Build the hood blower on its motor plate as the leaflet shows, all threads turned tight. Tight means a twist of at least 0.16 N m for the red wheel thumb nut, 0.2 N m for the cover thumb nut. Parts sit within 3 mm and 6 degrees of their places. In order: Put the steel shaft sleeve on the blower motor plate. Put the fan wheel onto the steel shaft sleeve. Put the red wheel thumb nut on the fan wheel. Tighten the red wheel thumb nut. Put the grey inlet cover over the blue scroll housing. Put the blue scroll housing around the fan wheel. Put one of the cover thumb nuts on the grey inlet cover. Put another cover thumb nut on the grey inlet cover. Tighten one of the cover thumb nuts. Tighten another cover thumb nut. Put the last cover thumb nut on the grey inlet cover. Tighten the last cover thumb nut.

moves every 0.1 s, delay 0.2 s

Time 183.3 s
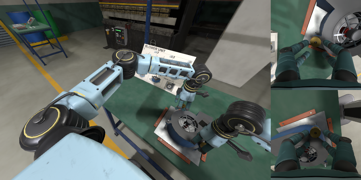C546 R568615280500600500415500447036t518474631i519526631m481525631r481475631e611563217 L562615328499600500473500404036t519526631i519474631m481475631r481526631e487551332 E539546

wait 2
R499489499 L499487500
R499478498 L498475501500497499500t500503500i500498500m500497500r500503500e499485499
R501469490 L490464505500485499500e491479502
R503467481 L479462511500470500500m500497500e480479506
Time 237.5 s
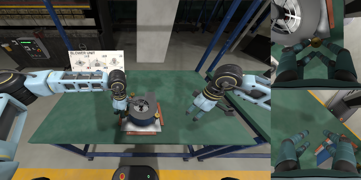C546 R569604308500600500420500440036t518474631i519526631m481525631r481475631e622558254 L480615318500600500469500405024t518520630i519481630m481494631r481506631e407551298 E500546

Lt500489496i500520492m500520489r500480489
Lt500476488i500537478m500535473r500464472
L499500499500501500500t500469483i500545467m500542461r500458460
L499499500500508500500m500541462r500459461
L500499501500516500500t501472485r500459462
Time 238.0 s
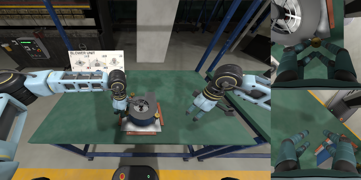C546 R569604308500600500420500440036t518474631i519526631m481525631r481475631e622558254 L480615318500600500469500405020t518518629i519482630m481495630r481505630e407551297 E500546

L500499502500522500500
L501499502500525500500
L501499502500526500500
L502499502500527500500
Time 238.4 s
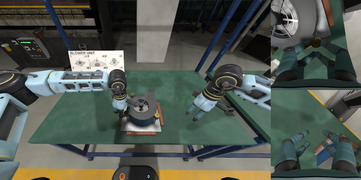C546 R569604308500600500420500440036t518474631i519526631m481525631r481475631e622558254 L480615318499600500453500412019t519517629i519483630m481495630r481504630e407552298 E500546

L502499502500527500500
L502499502500526500500
L501499501500519500500
hold
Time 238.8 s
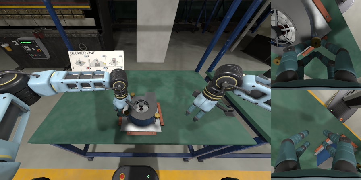C546 R569604308500600500420500440036t518474631i519526631m481525631r481475631e622558254 L481615319499600500427500432018t520517629i519483630m481495630r481504630e408552298 E500546

hold
hold
hold
hold
